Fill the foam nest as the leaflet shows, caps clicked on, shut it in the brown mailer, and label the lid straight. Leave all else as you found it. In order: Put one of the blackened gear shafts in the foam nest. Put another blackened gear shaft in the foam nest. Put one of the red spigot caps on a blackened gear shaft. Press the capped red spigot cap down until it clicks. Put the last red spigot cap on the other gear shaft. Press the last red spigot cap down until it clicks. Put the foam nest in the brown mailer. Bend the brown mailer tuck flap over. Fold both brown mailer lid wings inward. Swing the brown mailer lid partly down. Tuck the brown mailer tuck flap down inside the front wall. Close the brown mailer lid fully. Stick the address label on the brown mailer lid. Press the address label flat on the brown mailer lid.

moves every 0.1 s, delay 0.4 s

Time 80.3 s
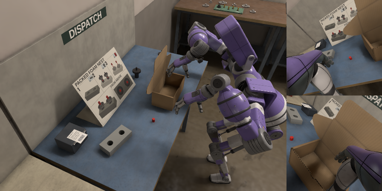C542 R554705523500600500401500511096t515488623i521606624m504606625r487607622e589666595 L557695440500600500599500489096t515512623i521394624m504394625r488393622e619690389

hold
R500498500e498503500 L500498500
R500492500e495505498 L501492500e498496501
R500485500e494504497 L501485500e496492501
R501480500e494500496 L500480500e493489503
R501475500500500501500e496495495 L500475500500500501500e491486504
R500477500e497493496 L500477500e492487503
R500480500e498491496 L500479500e495485503
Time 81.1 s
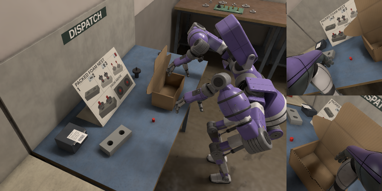C542 R554702523500600500401500511096t515488623i521606624m504606625r487607622e588667595 L557693440500600500599500489096t515512623i521394624m504394625r488393622e619689389

R500480500e499489496 L500480500e496483502
R500481500e499490497 L500481500e496485502
R500481500e499489497 L500481500e497484502
R500479500e500487496 L500479500e497483503
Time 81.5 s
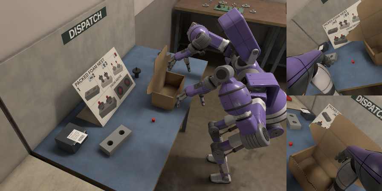C542 R554692523499600500401499511096t515488623i521606624m504606625r487607622e587666593 L557682440499600500599501489096t515512623i521394624m504394625r488393622e615684391

R500478500e500487496 L500478500e496483503
R500479500e500488496 L500479500e497483503
R500480500e500489496 L500480500e498482503
R500481500e500490495 L499480500e499482502
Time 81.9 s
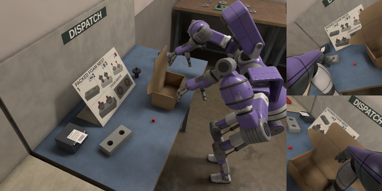C542 R554683523499600500401499511096t515488623i521606624m504606625r487607622e586661592 L557674440499600500599501489096t515512623i521394624m504394625r488393622e614677392

R499486500e500493496 L499485500e501484502
R499492500500500499500e499500495 L499492500500500499500e501490501
R499499500e498506495 L499498500e499497501
Re498506496 L500501500
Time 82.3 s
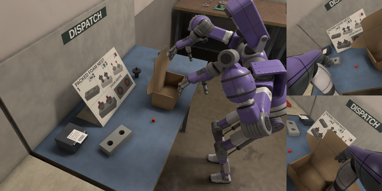C542 R554673523499600500401499511096t515488623i521606624m504606625r487607622e586655590 L557664440499600500599501489096t515512623i521394624m504394625r488393622e612669393

hold
hold
hold
R502490505496489504500e511491522
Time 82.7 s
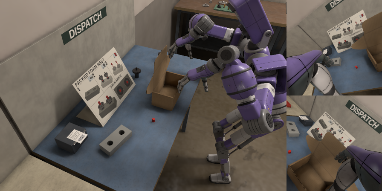C542 R554671523500600500401500511096t515488623i521606624m504606625r487607622e586655588 L557661440500600500599500489096t515512623i521394624m504394625r488393622e613665393

R505482512492478508500e524488544
R512484526493476508500e532500554
R516491537495478507500e538512555
R517498542498481504500
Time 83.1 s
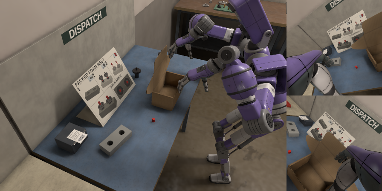C542 R554671523499600499400500508096t515488623i521606624m504606625r487607622e586656588 L557661440500600500599500489096t515512623i521394624m504394625r488393622e613665393

R517501544501483502500
R515504541505484498500
R513508536508485495500
R507518520508490494500
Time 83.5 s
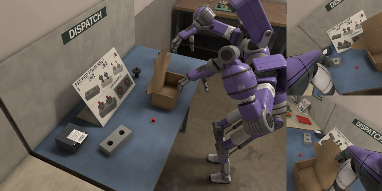C542 R558665532491599489403489479096t515488623i521606624m504606625r487607622e598655609 L557661440500600500599500489096t515512623i521394624m504394625r488393622e613665393

R501525506507494494500
R499518500 L499500500
hold
hold
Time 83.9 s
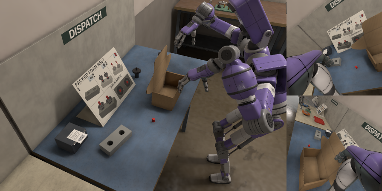C542 R565668552496600495412494453096t515488623i521606624m504606625r487607622e614661624 L557661440500600500599500489096t515512623i521394624m504394625r488393622e613665393

hold
hold
B502503494
B506508482
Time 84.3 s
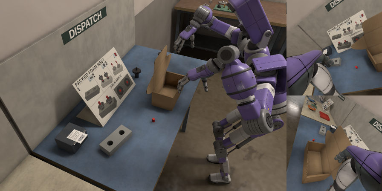C542 R565675552500600500414500450096t515488623i521606624m504606625r487607622e614663624 L557661440500600500599500489096t515512623i521394624m504394625r488393622e612665393

B511514470
B515519459
B519524448
B522528439
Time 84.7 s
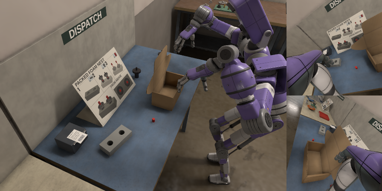C542 R565675553500600500413500451096t515488623i521606624m504606625r487607622e615663624 L556661441500600500599500488096t515512623i521394624m504394625r488393622e611665393

B524531432
B526532428
B528533425
B527533426
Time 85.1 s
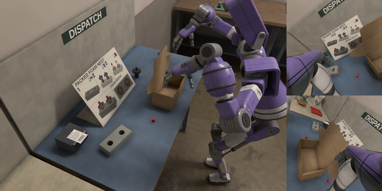C542 R564675559500600500407500463096t515488623i521606624m504606625r487607622e622663623 L539661449500600500597500475096t515512623i521394624m504394625r488393622e591665394

B526532428
B525531431
B523528436
B520525444
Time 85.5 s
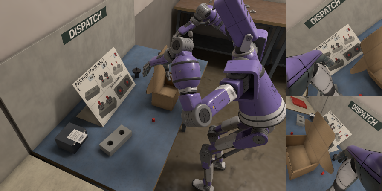C542 R564675568500600500401500485096t515488623i521606624m504606625r487607622e634663618 L515661467500600500589500454096t515512623i521394624m504394625r488393622e554665402

B516520456
B512516466
B508510477
B504504489
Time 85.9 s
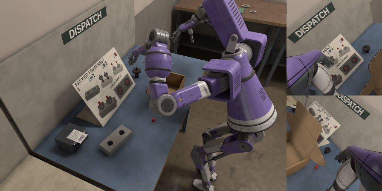C542 R565675577500600500400500505096t515488623i521606624m504606625r487607622e645663611 L497661488500600500577500437096t515512623i521394624m504394625r488393622e521665417

hold
hold
hold
hold
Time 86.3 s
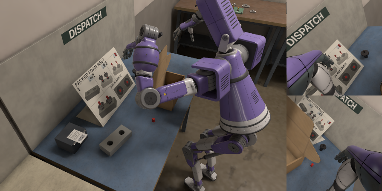C542 R567675581500600500401500515096t515488623i521606624m504606625r487607622e650663607 L490661499500600500571500430096t515512623i521394624m504394625r488393622e505665427

hold
hold
hold
hold
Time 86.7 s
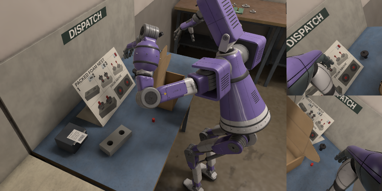C542 R567675582500600500401500514096t515488623i521606624m504606625r487607622e650663607 L491661499500600500571500430096t515512623i521394624m504394625r488393622e505665428

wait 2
Li501500500r500516501
Li502500500m501500500r500544493
Li502500500m502500500r502562465
Lr503548448
Lr502519457
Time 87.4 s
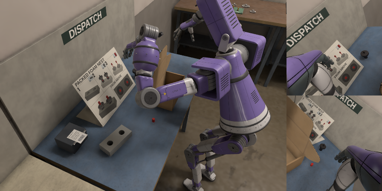C542 R567675582500600500401500515096t515488623i521606624m504606625r487607622e650663607 L491661499500600500571500430096t515512623i521394624m504394625r488393622e505665428

Lr501504481
Lr500501493
Lr500501496
hold
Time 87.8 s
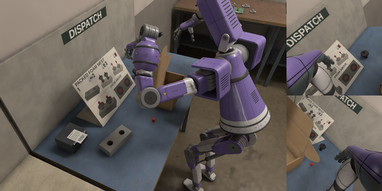C542 R567675582500600500401500515096t515488623i521606624m504606625r487607622e650663607 L491661499500600500571500430096t515512623i523394624m506394625r489457589e505665428

Ri501500500m501500500r500484501
Ri502500500r500456492
Ri502500500m502500500r502438465
Rr503453448
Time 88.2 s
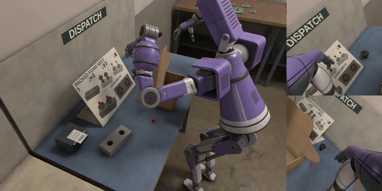C542 R567675582500600500401500515096t515488623i521606624m504606625r487607622e650663607 L491661499500600500571500430096t515512623i523394624m506394625r490461568e505665428

Rr502479458
hold
Rr500499493
Rr500500496
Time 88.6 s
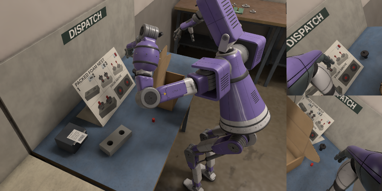C542 R567675582500600500401500515096t515488623i523605624m505606625r488561612e650663607 L491661499500600500571500430096t515512623i523394624m506394625r490460567e505665428

Le503494493
Le505489489
Le506487487
Le506487487
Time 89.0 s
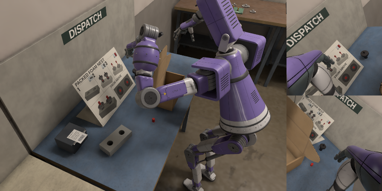C542 R567675582500600500401500515096t515488623i523606624m506606625r490540569e650663607 L491661499500600500571500430096t515512623i523394624m506394625r490460567e505665428

Le505490490
Re501498500 Le505491492
Le506492493
Le505493494
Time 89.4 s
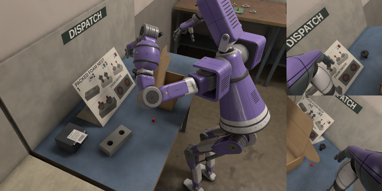C542 R567675582500600500401500515096t515488623i523606624m506606625r490540567e650663607 L491661499500600500571500430096t515512623i523394624m506394625r490460567e507661424

Re498502500 Le505492494
hold
Le504494496
hold
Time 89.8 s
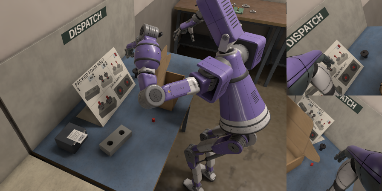C542 R567675582500600500401500514096t515488623i523606624m506606625r490540567e650663607 L491661499500600500571500430096t515512623i523394624m506394625r490460567e509656421

Le505494496
Le505493495
hold
hold
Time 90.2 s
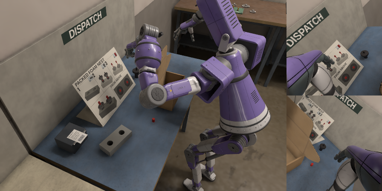C542 R567675582500600500401500515096t515488623i523606624m506606625r490540567e650663607 L491661499500600500571500430096t515512623i523394624m506394625r490460567e510654419

hold
hold
R491513514500503500500t500501500i501497501m500499500 L499512516500507500500t500499500i501503501m500501500
R481525529500506500500t500506501i501492501m500493500 L497525532499513499500t500494501i501508501m500507500
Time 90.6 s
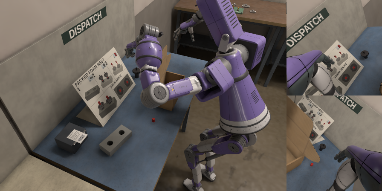C542 R567674582500600500401500515096t515488623i523606624m506606625r490540567e650663607 L491661499500600500571500430096t515512623i523394624m506394625r490460567e512651417

R475532536500505500500t500511501m500488500 L496532540499513499500t500489501m500512500
R474532537500504501500t500508501i500495500 L497532542500510499500t500492501i500505500m500505500
R475532537501504501500t500505500i500496500m500495500 L498532542501508499500t500495500i500504500m500505500
R474532537501504501500t500503501r500500499 L498533543501508500500t500496501r500499499e488497529
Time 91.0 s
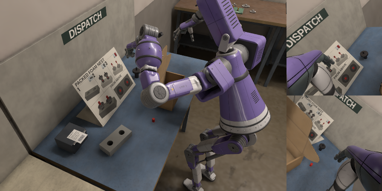C542 R566677584500600500401500516096t515488623i523605624m506606625r490540567e650664607 L491663502500600500568500427096t515512623i523395624m506394625r490460567e511651418

R473532538501503501500t500514501i499492501m500493500r500500497 L497532544501507500500t500486501i499508501m500509500r500500497e489496529
R473532538501503501500t500501500i500499500m500499500r500500499 L498532544501507500500t500497500i500501500m500501500r500500499e489499533
R473532537501504501500m500501500r500500501 L499532544501507500500t500503499r500500501
R474532536501504501500e478510496 L499532545501507500500
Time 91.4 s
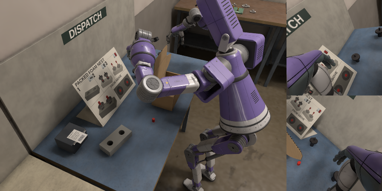C542 R554690600500600500403500523082t515498624i524596625m506595625r490540567e646672607 L489677520502600499555498417084t515502624i524404625m506403625r490460567e506650428

R477530532501504501500e480507496 L498531544501506500500
R481527526501505501500i500501500 L499532544502507500500i500499500
R489516514t500499500 L499531543502507501500
L499530542502508501500
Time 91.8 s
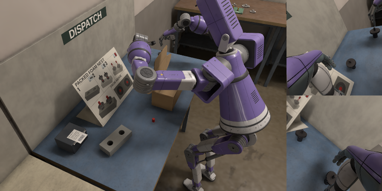C542 R544703614500600500404500527072t515504625i524592626m506592625r490540565e638678606 L488689536502600499547498412072t515495625i524408626m506408625r490460565e501650443

L500529537502510501500
L500527530503510501500
R500500501 L500516517502506501500
hold
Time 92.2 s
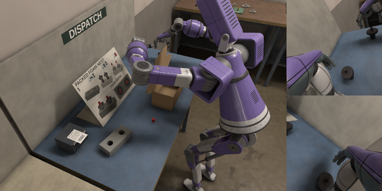C542 R535715626499600500406499533079t515500624i524594626m506594625r490540566e630680604 L487705558502600500536499407080t515500624i524406625m506406625r490460566e498654460

hold
L500500500501500500500
R500500500
R500502500
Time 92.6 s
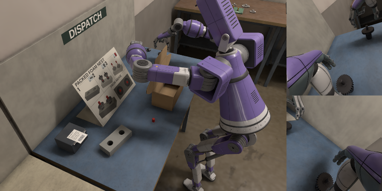C542 R535715627499600500406499533080t515499624i524595626m506594625r490540566e630681604 L487715571502600501524501403080t515500624i524405626m506406625r490460566e499660472

R501512501
R503522502
R503524502
R501521501
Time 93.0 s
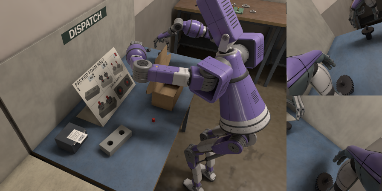C542 R535715627499600500406498533080t515499624i524595626m506594625r490540566e630681604 L487715571501600502524502403080t515500624i524405626m506406625r490460566e499660472

R500519500
R500516499
R500509500
hold
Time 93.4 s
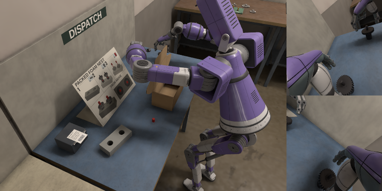C542 R535722627499600500406499534080t515499624i524595626m506594625r490540566e631684603 L487715571501600502524502403080t515500624i524405626m506406625r490460566e499660472

hold
Rt500502500i500498500m500497500
Rt500505500i500495500m500495500
Rm500495500
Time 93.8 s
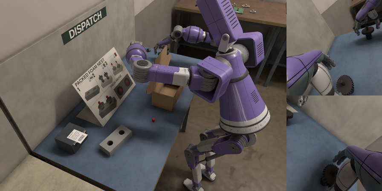C542 R535729627499600500406499533080t515499624i524595626m506594625r490540566e631687602 L487715571501600502524502403080t515500624i524405626m506406625r490460566e499660472

Rt500504500i500495500m500495500
Rt500504500i500495500m500495500
Rt500504500i500495500m500495500
Rt500504500i500495500m500495500
Rt500504500i500495500m500495500
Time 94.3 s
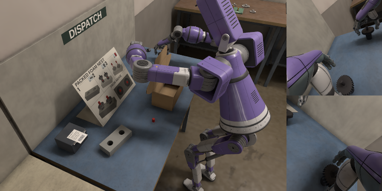C542 R535730627499600500406498533072t515503624i524590625m506590625r490540566e631687602 L487715571501600502524502403080t515500624i524405626m506406625r490460566e499660472

Rt500504500i500495500m500495500
Rt500499500i500495500m500495500
Rt500499500i500495500m501500500
Rt501514499i499494499m500494498r500500498
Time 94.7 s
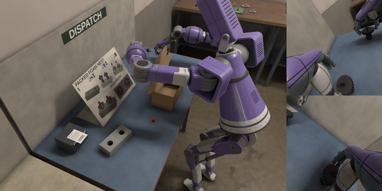C542 R535729627499600500406498533063t515507624i524585625m506585625r490540566e631687602 L487715571501600502524502403080t515500624i524405626m506406625r490460566e499660472

Rt502531495i499489498m500488496r500500497
Rt503541490i498482497m499482495
Rt503539491r500500497
Rt503540490i498479496m500479495r500500497
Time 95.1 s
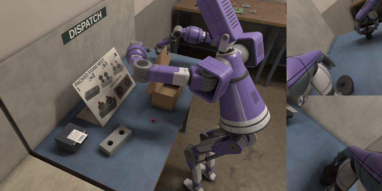C542 R535729627498600500406498533058t515508624i524580626m506581626r490540566e631687602 L487715571501600502524502403080t515500624i524405626m506406625r490460566e499660472

hold
R500500500r500500497
hold
Rr500501497 L500502500
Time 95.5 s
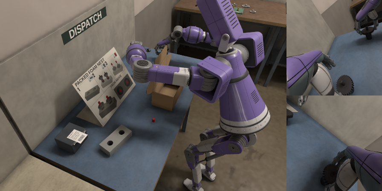C542 R536730627499600500406499533053t515511624i524580625m506580625r490540564e632687602 L487715571501600502524502403080t515500624i524405626m506406625r490460566e499660472

L501512501
L501522501
Rr500501498 L501525501e501508502
L501521500
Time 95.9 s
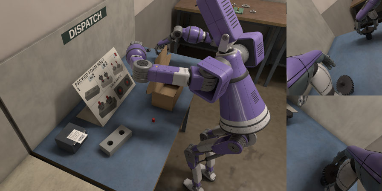C542 R535729627499600500406498534053t515511624i524579625m506580625r490540559e631687602 L487715571501600502524502403080t515500624i524405626m506406625r490460566e499660472

L500519500
Rr500502499 L500516500
L500509500
hold
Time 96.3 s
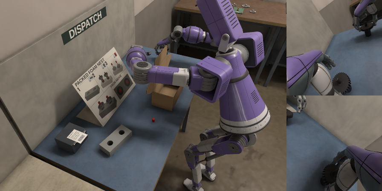C542 R535729627499600500406499534053t515511624i524579625m506580625r490541557e632687602 L488723571502600502524502403080t515500624i524405626m506406625r490460566e499663473

hold
Lt500496500i500502500m500503500
Lt500494500i500505500m500505500
Lt500494500
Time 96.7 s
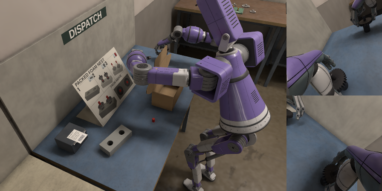C542 R535730627499600500406499534053t515511624i524579625m506580625r490543555e631687602 L488729571502600502524502403080t515500624i524405626m506406625r490460566e499666474

Lt500494500i500505500m500505500
Lt500494500i500505500m500505500
Lt500495500i500505500m500505500
Lt500495500i500505500m500505500
Lt500500501i500505500m500505500
Lt500501500i500505500m500505500
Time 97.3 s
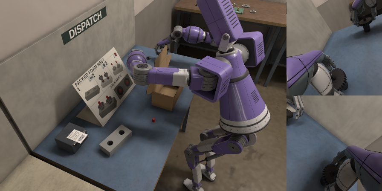C542 R535730627499600500406499533053t515511624i524579625m506580625r490544555e631687602 L488729571501600502524502403068t515494624i524411625m506411625r490460566e499666474

Li500505500m501505500
Lt500492500i500503500m500503500r500500499
Lt501476497i499509499m500508498r500500497
Lt502462492i498515498m500515496
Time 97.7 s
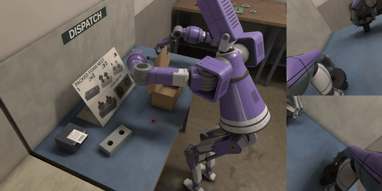C542 R535729627499600500406498533053t515511624i524579625m506580625r490544555e631687602 L488729571501600502524502403058t515490624i524417625m506417625r490460566e499666474

Lt503461490i498518497m500518495r500500497
Lt503460489i498521496m500520494r500500497
Lm499521494
Lr500500497
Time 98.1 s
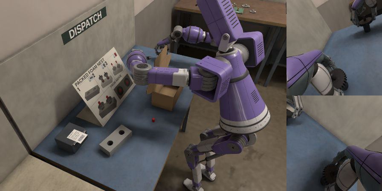C542 R535730627499600500406499533053t515511624i524579625m506580625r490544555e631687602 L488729571501600502524502403055t515489625i524419626m506419626r490460565e499666474

Li498521496r500499497
hold
R500498500 L500499500r500499497
R500489500 L500490500
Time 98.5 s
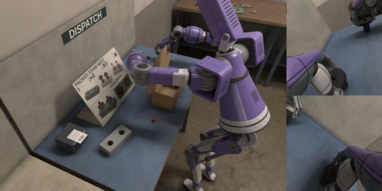C542 R535730627499600500406498533053t515511624i524579625m506580625r490544555e631687602 L488729571502600502524502403053t515488624i524419625m506420625r490460561e499666474

R500478500 L500479499
R501468499500501501500 L502471495500503499500r500499499
R505462497 L504468488499505499500
R510456495499502500500 L506466478499506499500e497485479
